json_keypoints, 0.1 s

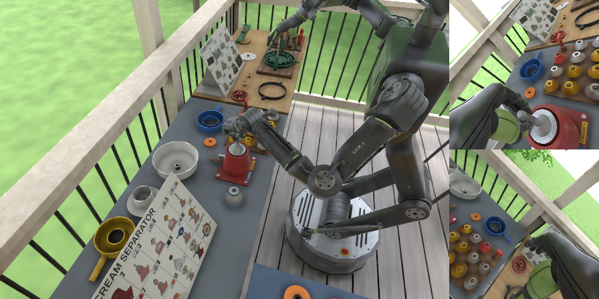R 478 -177 391, -1 0 -100, 96 26 -1, 96, tips 15 -12 123, 21 106 124, 4 106 125, -13 107 122, -28 104 102. L 523 251 194, 3 -6 -100, -79 61 -5, 6, tips 15 -36 124, 23 -60 126, 6 -53 125, -10 -43 56, -22 -42 51. Base. Camera 248 1006 964, 28 -64 -72, -92 -39 -1
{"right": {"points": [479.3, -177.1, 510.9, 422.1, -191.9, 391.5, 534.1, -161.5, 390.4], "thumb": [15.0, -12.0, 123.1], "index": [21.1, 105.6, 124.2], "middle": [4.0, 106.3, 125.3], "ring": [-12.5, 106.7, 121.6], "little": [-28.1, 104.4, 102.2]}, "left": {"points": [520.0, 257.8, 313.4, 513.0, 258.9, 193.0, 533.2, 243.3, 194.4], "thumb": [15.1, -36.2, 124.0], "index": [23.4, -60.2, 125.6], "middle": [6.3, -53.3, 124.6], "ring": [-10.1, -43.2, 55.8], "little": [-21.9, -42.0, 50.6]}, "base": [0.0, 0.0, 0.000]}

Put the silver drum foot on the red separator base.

{"left": {"points": [521.4, 258.8, 313.1, 517.1, 258.3, 192.8, 530.6, 243.5, 194.0], "thumb": [16.3, -49.3, 119.4], "index": [21.1, -47.3, 120.8], "middle": [6.5, -52.9, 124.4], "ring": [-10.0, -42.7, 55.8], "little": [-21.4, -41.7, 51.2]}}
